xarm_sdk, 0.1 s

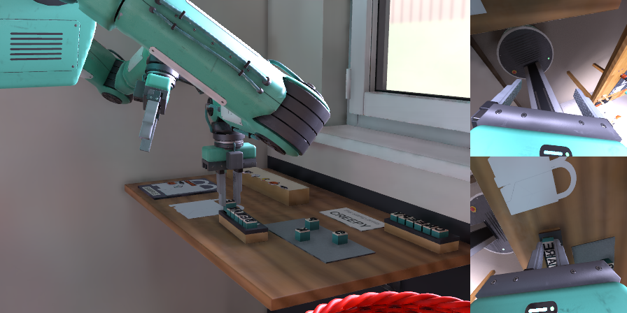R 464 -71 57, 1 1 -100, 97 -23 1, 23. L 274 -55 208, -39 -21 -89, -38 -85 37, 110. Camera -212 -1104 393, 55 82 -19, 83 -56 -1
right.set_servo_cartesian([463.9, -71.1, 57.1, 179.6, -0.6, 76.8])
right.set_gripper_position(177)
left.set_servo_cartesian([273.9, -55.2, 208.4, 157.5, 14.7, -30.1])
left.set_gripper_position(850)

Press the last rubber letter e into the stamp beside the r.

right.set_servo_cartesian([463.8, -71.2, 50.8, 179.6, -0.6, 76.8])
right.set_gripper_position(0)
left.set_servo_cartesian([274.1, -55.3, 208.4, 157.5, 14.7, -30.1])
